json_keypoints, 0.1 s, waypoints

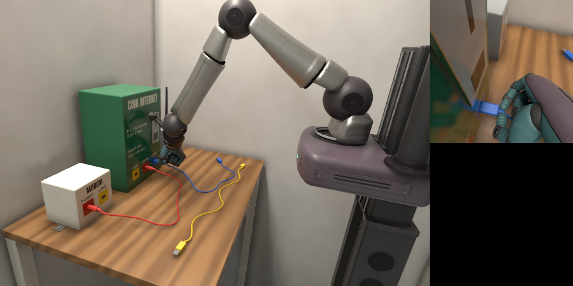R 627 -46 38, 47 13 -87, -12 -97 -20, 0, tips 16 37 105, 19 55 107, 7 44 65, -10 41 59, -21 41 53. Camera 182 748 464, 27 -90 -34, -95 -31 6
{"arm": {"points": [570.5, -61.3, 142.7, 627.9, -36.6, 39.8, 625.5, -56.0, 35.7], "thumb": [16.2, 36.7, 105.4], "index": [18.8, 55.3, 106.5], "middle": [6.6, 44.3, 65.2], "ring": [-10.3, 41.3, 59.3], "little": [-21.4, 41.1, 53.0]}}

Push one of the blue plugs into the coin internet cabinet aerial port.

{"arm": {"points": [569.0, -63.6, 142.9, 626.5, -33.1, 40.9, 622.9, -63.5, 34.6], "thumb": [17.7, 27.5, 106.9], "index": [17.3, 65.6, 107.7], "middle": [6.6, 43.4, 70.5], "ring": [-10.3, 40.7, 65.9], "little": [-20.5, 39.3, 59.2]}}
